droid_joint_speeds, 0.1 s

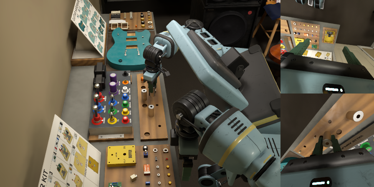R joints 128 71 -92 125 -86 92 -100, 414 -327 86, 0 0 -100, 43 90 0, 27. L joints 34 130 38 117 144 -99 45, 315 295 361, 0 0 -100, 0 100 0, 110. Torso joints 335. Base. Camera 404 811 1081, 5 -74 -67, -100 -5 -2

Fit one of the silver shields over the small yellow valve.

[0.03, -0.63, -0.03, -0.46, 0.08, 0.01, 0.18, 0.84, -0.08, -0.06, -0.07, 0.16, -0.08, 0.13, 0.04, 0.00, 0.061, 0.000, 0.000, 0.00]
